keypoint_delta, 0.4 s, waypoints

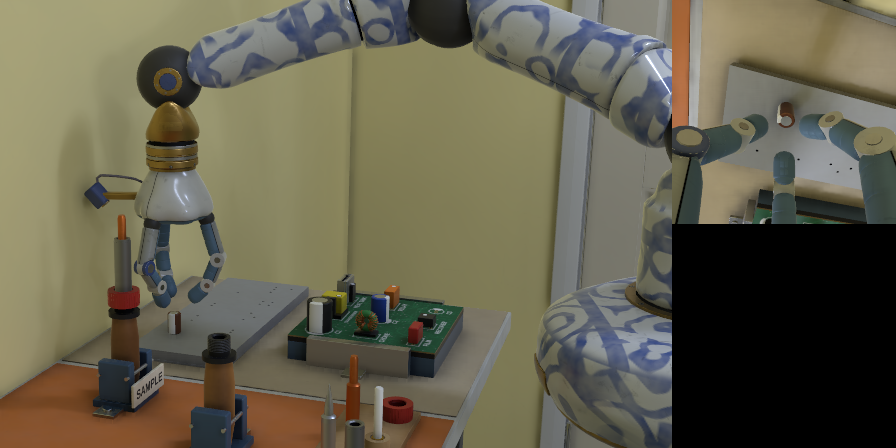R -182 388 1224, 1 100 -1, 53 0 85, 28, tips 0 -23 146, 19 11 146, -19 11 146. Base. Camera 455, 1 24 97, 100 -2 0

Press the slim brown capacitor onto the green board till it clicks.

R500509500493500496498501504t500500499i500500500m499500500 B500500500
